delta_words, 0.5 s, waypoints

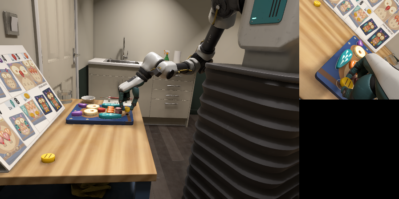R -71 255 714, 0 100 0, -95 0 -32, 10, tips 15 29 124, 15 63 125, 7 45 63, -10 42 56, -22 42 51. Base. Camera 305, 3 28 96, 100 -9 0

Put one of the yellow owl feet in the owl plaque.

R down 12 near 2 cw 1 close 10t501508498i502492498m500500500r500500500l501500500 B500500500
